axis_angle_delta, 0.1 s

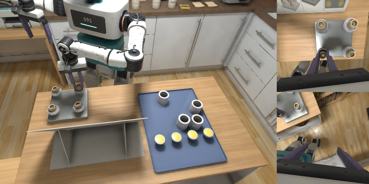R 259 -259 232, 0 0 -100, 0 -100 0, 128. L 394 44 97, 0 0 -100, 60 -80 0, 28. Base. Camera 928 560 837, -63 -20 -75, -35 93 5

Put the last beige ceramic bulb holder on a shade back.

right position: 0.0 0.0 0.0
left position: 0.0 0.0 -0.2; rotation: 0.00 0.00 -1.00 27.0; gripper: 2.0
base: 0.0 0.0 0.0
